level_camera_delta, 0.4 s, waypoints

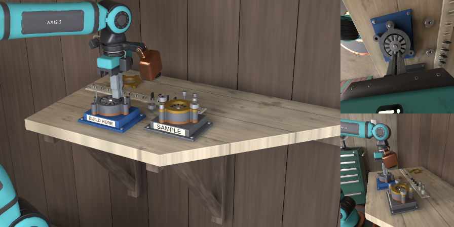R -164 623 1502, 0 100 0, 48 0 88, 3. Camera 712, -1 42 91, 100 2 0

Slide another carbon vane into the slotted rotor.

R499511500500500500497
